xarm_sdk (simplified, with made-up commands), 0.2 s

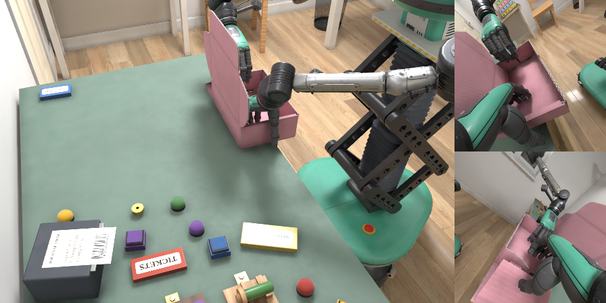R 496 -112 862, 3 26 -97, 5 97 26, 57, tips 14 10 124, 21 82 125, 4 82 125, -12 82 122, -27 84 110. L 515 91 822, -6 8 -99, -8 99 9, 84, tips 15 3 124, 21 -96 125, 4 -96 125, -13 -97 122, -27 -97 106. Base. Camera 886 799 1482, -26 -69 -68, -93 36 0
right.set_servo_cartesian([496.0, -111.9, 862.3, 165.1, 0.8, 176.8])
right.set_gripper_position(505)
right.move_thumb(13.7, 9.6, 124.2)
right.move_index(20.9, 81.6, 125.1)
right.move_middle(4.0, 81.7, 125.2)
right.move_ring(-12.5, 82.3, 121.5)
right.move_little(-27.2, 84.4, 109.5)
left.set_servo_cartesian([514.7, 91.2, 821.9, 174.9, -2.8, -175.1])
left.set_gripper_position(740)
left.move_thumb(14.7, 2.5, 124.3)
left.move_index(21.4, -96.2, 125.5)
left.move_middle(4.0, -95.8, 124.8)
left.move_ring(-12.6, -96.9, 121.5)
left.move_little(-27.4, -96.9, 106.2)
base.move(0.0, 0.0, 0.0)

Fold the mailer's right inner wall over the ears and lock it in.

right.set_servo_cartesian([494.1, -122.1, 864.1, 158.2, 0.2, 174.9])
right.set_gripper_position(578)
right.move_thumb(14.7, 3.4, 124.2)
right.move_index(20.9, 85.9, 125.1)
right.move_middle(4.0, 86.0, 125.2)
right.move_ring(-12.5, 86.6, 121.5)
right.move_little(-27.3, 88.6, 109.0)
left.set_servo_cartesian([513.3, 91.8, 807.8, 172.6, -4.0, -175.0])
left.set_gripper_position(822)
left.move_thumb(14.8, 2.4, 124.3)
left.move_index(20.8, -96.4, 125.5)
left.move_middle(2.1, -114.6, 124.0)
left.move_ring(-12.6, -97.1, 121.5)
left.move_little(-27.4, -97.0, 106.4)
base.move(-0.1, -0.1, 0.0)
